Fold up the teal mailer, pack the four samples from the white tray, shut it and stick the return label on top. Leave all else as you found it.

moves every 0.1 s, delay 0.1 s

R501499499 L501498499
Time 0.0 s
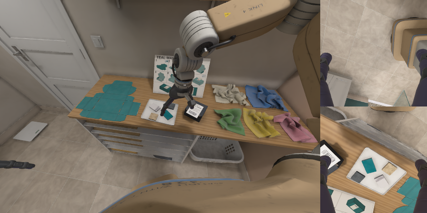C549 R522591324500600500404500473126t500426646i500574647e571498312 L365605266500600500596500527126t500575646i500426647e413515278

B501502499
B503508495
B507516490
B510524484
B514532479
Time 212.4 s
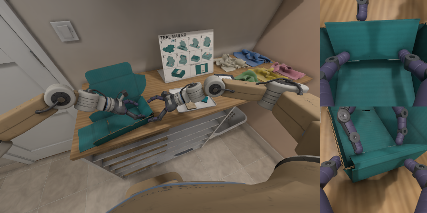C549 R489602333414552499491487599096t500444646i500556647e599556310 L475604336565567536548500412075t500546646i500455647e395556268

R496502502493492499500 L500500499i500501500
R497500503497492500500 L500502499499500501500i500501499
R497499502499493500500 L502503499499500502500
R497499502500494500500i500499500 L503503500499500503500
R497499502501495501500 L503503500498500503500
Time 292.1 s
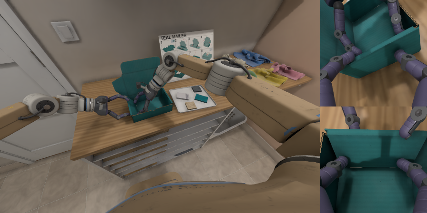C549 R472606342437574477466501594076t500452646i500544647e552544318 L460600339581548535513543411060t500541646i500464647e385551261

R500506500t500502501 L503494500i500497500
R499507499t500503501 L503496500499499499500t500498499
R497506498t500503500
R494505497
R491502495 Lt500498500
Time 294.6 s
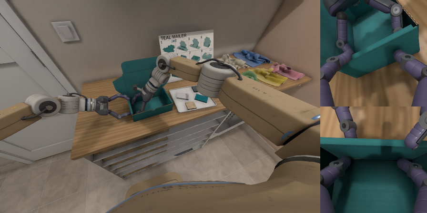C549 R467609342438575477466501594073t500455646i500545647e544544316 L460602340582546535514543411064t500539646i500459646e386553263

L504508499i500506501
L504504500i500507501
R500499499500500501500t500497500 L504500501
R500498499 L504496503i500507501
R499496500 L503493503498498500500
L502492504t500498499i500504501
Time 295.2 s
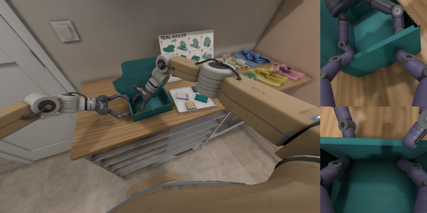C549 R467609342438574476465501594075t500454646i500545647e543543315 L460601341581547535514542410063t500543647i500463647e386552262

R499495498i500501500 L501493504t500496499i500502501
R497497494 L500496500t500495499i500500501
R494498491501501500500t500500499 L497497495500500499500t500494500i500498500
R489498485500502500500t500501499 L492498490500501499500t500494500i500497500
R486498481500504500500 L488498486500502500500t500493500i500497499
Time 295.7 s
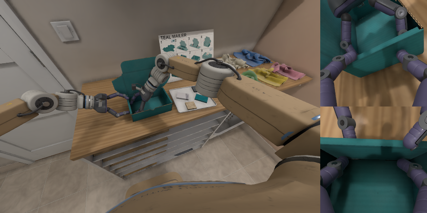C549 R465608341438575477466500594076t500453646i500544646e544544315 L458599340581548534514541410061t500543646i500465648e385550261

R483499477500504501500 L485498483500503500500t500493500i500497499
R480498476500504501500t500501500e504510498 L483498481500503500500
R479498475500505501500 L482498480501504499500t500493500
R479498475500505501500t500502501 L482498480501504499500i500499500
R481498477500504501500 L485499482500503500500
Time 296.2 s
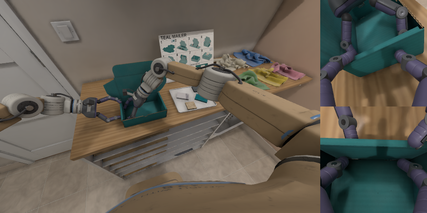C549 R456608331436575481473501596075t500454645i500545646e547550315 L448599331583548529508541409062t500540646i500462647e378549254

R484497481501504501500 L488498485500503500500
R489498486 L493498490t500495499
R493498490500502501500 L496497492500501499500
R498498494 L494491491498500499500
R505496498 L491484489494499498500
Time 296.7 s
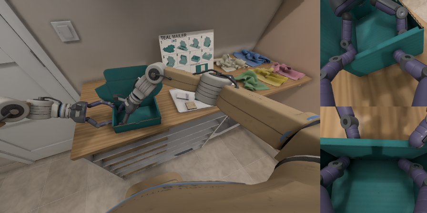C549 R450608325436575484477501597075t500455646i500546647e545552314 L442599325584548525504540408059t500537646i500462647e375547250

R518486503500501503500 L490482489489496496500t500500501e494490496
R530474506499500504500t500499500 L491483491486494494500t500504501e496492496
R535465507499500505500 L493485493484494493500
R535462507498500506500 L493486493484494493500t500503500
R539468508498500508500 L493486493484493493500t500502500
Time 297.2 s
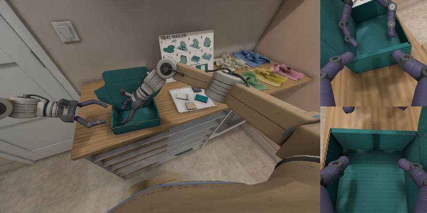C549 R461598327431571484478500597075t500454646i500546647e561551318 L437591320587545521515518403060t500538646i500461647e372544247

R544475509497499510500 L493487494485493493500
R549485509497499512500 L497491496491496495500
R551494509496499513500
R551499510496499513500 L501498498
R547502509497499513500
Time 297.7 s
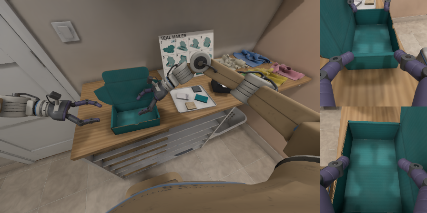C549 R484589332419556481478500597075t500454646i500546647e588557314 L434587319588542521523500403061t500539646i500461647e371544246

R540508508497500511500
R531512506498500509500
R518509503
R506502500499500502500
Re500496502
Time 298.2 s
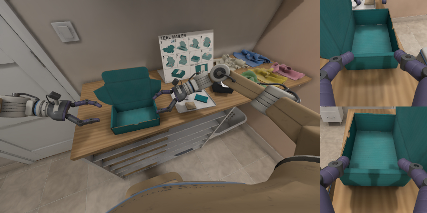C549 R499593335412543480477500597075t500454646i500546647e599562308 L434587319588542521523500403061t500539646i500461647e370544246

hold
hold
R501499499
hold
L500499499
L499500498
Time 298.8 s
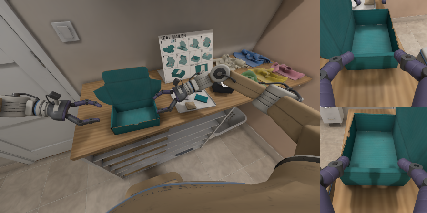C549 R499593335412542480478500597075t500454646i500546647e599560308 L434587319588542521523500403061t500539646i500461647e371544246

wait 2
L501498499
hold
R500502499
R499509500500499500500
R499512500
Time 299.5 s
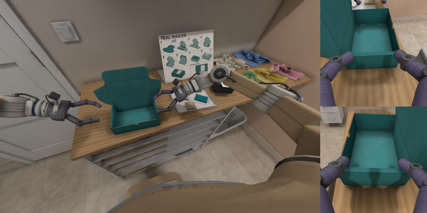C549 R499594335412542479477500597075t500454646i500546647e598561308 L434587319588542521523500403061t500539646i500461647e371544245

R499510499
R500508498
R500507498i500499500
R500509498
R500510498
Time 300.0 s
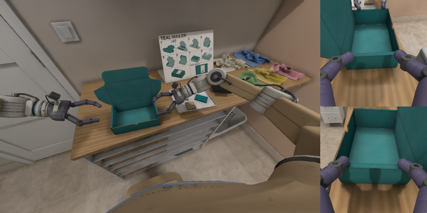C549 R498597336411541479477500597075t500454646i500545646e597562309 L434587319588542521523500403061t500539646i500461647e371544246

R500511498
Rt500501500
hold
hold
hold
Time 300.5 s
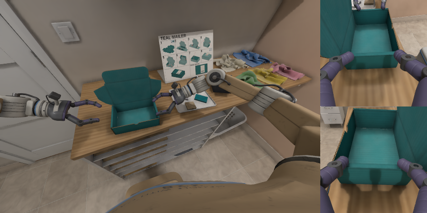C549 R498598336411541479477500597075t500453646i500545646e597563309 L434587319588542521523500403061t500539646i500461647e371544246

R502503498t500506501i500495501
R503496498
R505488498t500505500i500495500
R509480498t500506499i500489499
R517476498t500521496i500469493
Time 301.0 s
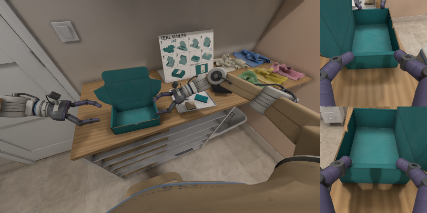C549 R499595335412542479477501597066t500459646i500541647e599561308 L434587319588542521523500403061t500539646i500461647e371544245

R525479500t500499500i500501500
R532489515500502497500t500494501
R537500530500505493500
R538506538500510487500
R537507538501514482500
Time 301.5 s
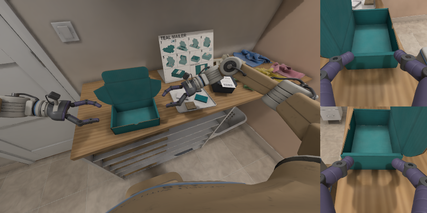C549 R514590344414548484482502598062t500460646i500539646e604553308 L434587319588542521523500403061t500539646i500461647e370544246

R537506537501516479500
R536506537501516479500
R535507537501516479500e490472510
R533511536501516479500e486474510
R526521527501513483500
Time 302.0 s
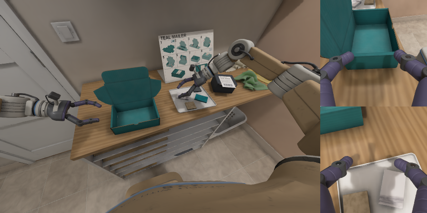C549 R534595364434575505510503599064t500460646i500540646e602540312 L434587319588542521523500403061t500539646i500461647e370544245

R515530515501509488500
R507523506501505493500
R502509501
hold
hold
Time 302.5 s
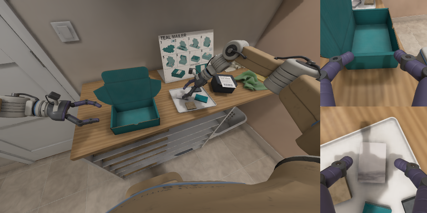C549 R540605370447584512521500598064t500460646i500540646e600542313 L434587318588542521523500403061t500539646i500461647e370544245

hold
hold
R499498499
R498498498
hold
hold
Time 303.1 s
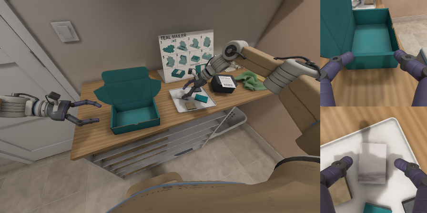C549 R539605370447584512522500598064t500460646i500540646e600542313 L434587319588542521523500403061t500539646i500461647e370544245

R500499499
hold
L506502501
L517509506
L523513509
L520513508500499500500
L513512504
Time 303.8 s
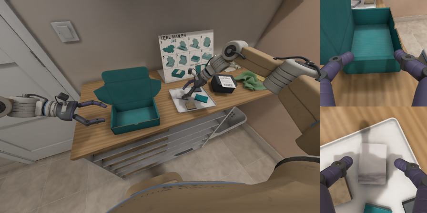C549 R539605370447584512522500598064t500460646i500540646e599542313 L441592322588542521523500403061t500540646i500461647e374548249

L508512501
L504511500
L503509499
L502507499
L501507499
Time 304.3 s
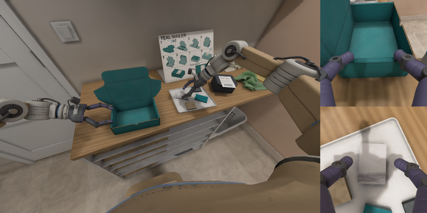C549 R539605370447584512522500598064t500460646i500540646e599542313 L444597323588542521523500403061t500539646i500461647e375551251

L501508498
L501510498499500501500i500499500
L500510498
L500510498
hold
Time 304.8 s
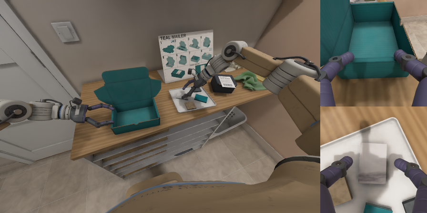C549 R539605371447584512522500598064t500460646i500540646e599542314 L444598323589541521523500403062t500540646i500462646e376552252

hold
R500507499 L499502497i500498501
R500516498500501500500 L497494496
R500518498 L492483494e492487494
R500512498 L485473492
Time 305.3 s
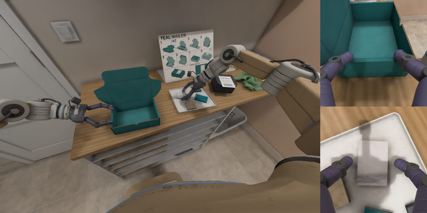C549 R539610370447584512522500597064t500460646i500540646e599545313 L443595322588542521524499403063t500540646i500460647e374549250

R500506497 L478473488i500501500
L474479487
L482489491
hold
R501503498 L501498499
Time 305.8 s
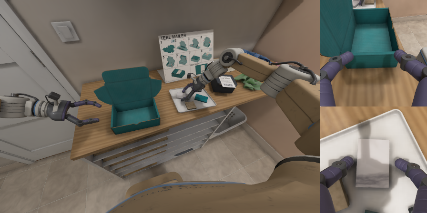C549 R539611371446583512522500597064t500460646i500541646e599545313 L433587318588542521524500403062t500540646i500461647e370544245

Rt500498500i500499501
hold
Ri500499501
Rt500505500i500495500
hold
L500499499
Rt500505500i500495500
Rt500505500i500495500
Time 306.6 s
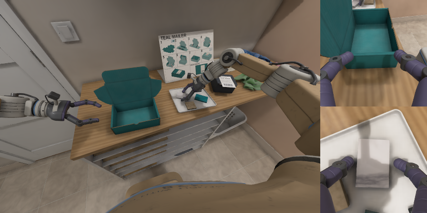C549 R539611371446583513522500597061t500462646i500539646e599545313 L434587318588542521523500403062t500540646i500461647e370544245

hold
Rt500505500i500495500
Ri500495500
Rt500505500
Rt500502500i500497500
Rt500506499i500492499
Rt500510498i500486497
R501500499t500512498i500485497
R501494499t500511498i500487498
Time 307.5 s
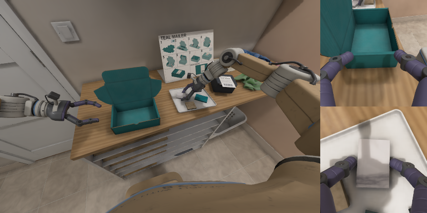C549 R539611370446583512522500597047t500467645i500529645e599545313 L434587318588542521523500403062t500540646i500461647e370544245

R501481499500499500500t500512498
R500463498500497501500i500486497
R495455490501493502500e500476503
R485458477501489504500t500509498e505478500
R476467464500486505500e508482496
